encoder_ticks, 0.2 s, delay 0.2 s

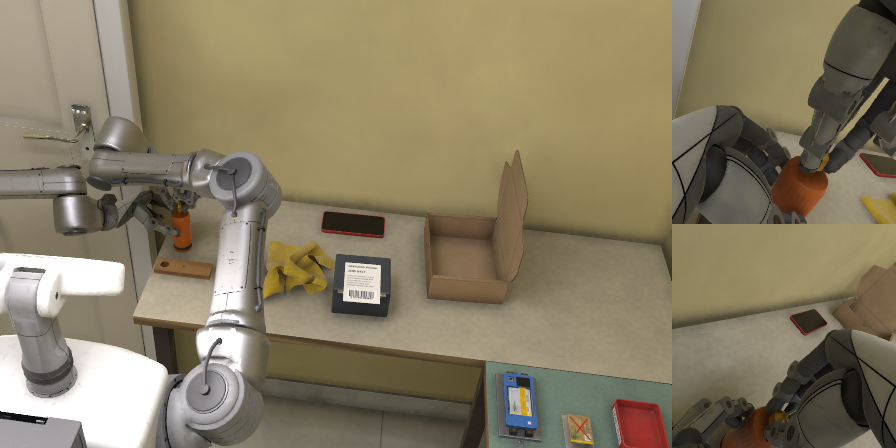R joints 109 22 -95 81 89 -101 139, 696 9 125, 0 0 -100, 45 -89 0, 6, tips 17 39 134, 26 60 135, 7 61 135, -11 46 60. L joints 86 56 -92 93 -127 7 -64, 696 16 70, 3 -87 -50, -100 -3 -1, 34, tips 15 -26 134, 26 -76 135, 7 -75 135, -11 -47 60. Torso joints 552. Base. Camera -602 -423 1241, 76 5 -65, 12 -99 6
3292,2299,966,2966,3064,899,3626,6,17,39,134,26,60,135,7,61,135,-11,46,60,3025,2685,1006,3111,599,2133,1324,34,15,-26,134,26,-76,135,7,-75,135,-11,-47,60,552,0,0,2048

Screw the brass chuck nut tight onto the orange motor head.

3289,2342,966,3043,3004,955,3545,8,16,37,134,26,61,135,6,62,135,-11,46,61,3022,2681,1002,3106,598,2135,1323,19,20,-68,116,23,-53,128,6,-55,127,-11,-47,60,551,0,0,2048
